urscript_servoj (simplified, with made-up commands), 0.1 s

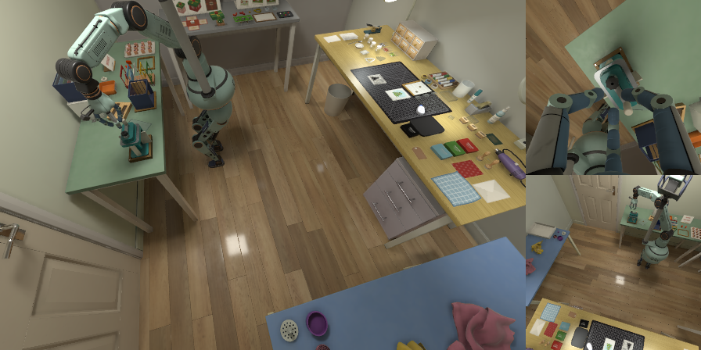R joints -63 36 61 -9 78 119, 280 536 1056, 0 0 -100, 59 -81 0, 29, tips 0 -24 146, 19 11 145, -18 11 145. Torso joints 238. Base. Camera -257 1324 1760, -9 -50 -86, -99 16 1
servoj([-1.1008, 0.6342, 1.0592, -0.1517, 1.3692, 2.0697])
rq_move(203)
set_thumb([0.000, -0.024, 0.146])
set_index([0.019, 0.011, 0.145])
set_middle([-0.018, 0.011, 0.145])
set_torso([0.238])
set_base([0.000, 0.000, 0.0000])

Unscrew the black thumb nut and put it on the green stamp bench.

servoj([-1.1018, 0.6414, 1.0609, -0.1548, 1.3625, 2.5359])
rq_move(191)
set_thumb([0.000, -0.026, 0.146])
set_index([0.022, 0.012, 0.146])
set_middle([-0.021, 0.013, 0.146])
